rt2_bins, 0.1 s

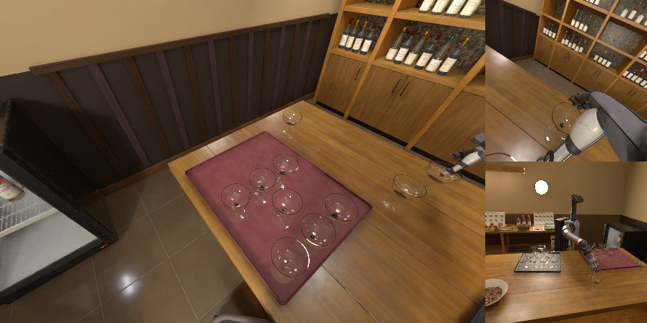R 587 -556 1085, 28 31 -91, 73 -69 0, 81, tips 12 -18 99, 17 96 101, 3 98 101, -11 99 97. Base. Camera 130 7 1499, 68 9 -72, 13 -99 0

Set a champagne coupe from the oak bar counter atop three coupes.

0 131 125 127 133 124 115 0 128 128 128 128 128 128 128 128 128 128 128 128 128 128 128
